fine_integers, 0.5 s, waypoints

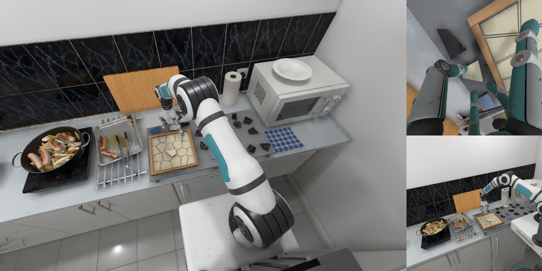R 699 199 106, 0 0 -100, -16 99 0, 53, tips 0 -34 147, 109 -35 133, 20 28 146, -20 28 146, -113 -37 129. Base. Camera 15 171 898, 57 -14 -81, -24 -97 0
69882,19902,10571,-2528,31310,-29,5256,0,-3445,14681,10898,-3511,13280,2017,2771,14648,-2002,2761,14616,-11276,-3698,12917,0,0,0

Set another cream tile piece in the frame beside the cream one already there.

70029,19740,9013,-2676,31280,74,4258,0,-2753,14632,11266,-3625,12905,1717,2371,14648,-1802,2461,14616,-11286,-3674,12993,5,11,0
